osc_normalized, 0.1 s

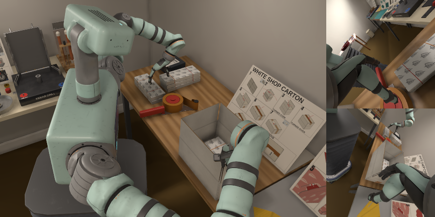R 420 -135 292, 0 -21 -98, 0 98 -21, 53, tips 13 6 104, 18 72 105, 4 72 105. L 258 577 154, 5 1 -100, 90 42 5, 81, tips 13 13 102, 17 -92 103, 4 -92 104. Base. Camera 190 -684 997, 5 77 -64, 100 -7 0

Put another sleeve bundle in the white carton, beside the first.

[0.000, 0.000, 0.000, 0.000, 0.000, 0.000, -0.30, 0.000, 0.000, 0.000, 0.000, 0.000, 0.000, 0.000, 0.000, 0.000, -0.073, 0.145, -0.081, -0.017, 0.016, 0.000, -1.00, 0.000, 0.000, 0.000, 0.000, 0.000, 0.000, 0.000, 0.000, 0.000, 0.000, 0.000, 0.000]
